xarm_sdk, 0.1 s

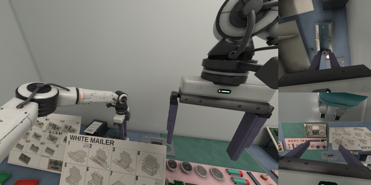R 367 -63 1179, 0 0 -100, 0 100 0, 128. L 571 259 914, 0 0 -100, 100 8 0, 32. Base. Camera 159 28 1389, 88 28 -38, 30 -95 0
right.set_servo_cartesian([367.4, -62.9, 1178.9, 179.8, 0.0, 179.9])
right.set_gripper_position(850)
left.set_servo_cartesian([570.6, 259.0, 913.5, -179.7, 0.1, 94.6])
left.set_gripper_position(210)
base.move(0.0, 0.0, 0.0)

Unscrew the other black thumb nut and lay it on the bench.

right.set_servo_cartesian([367.2, -63.3, 1178.9, 179.8, 0.0, 179.9])
left.set_servo_cartesian([570.5, 258.8, 913.8, -180.2, -0.1, 68.1])
base.move(-0.2, 0.1, 0.0)
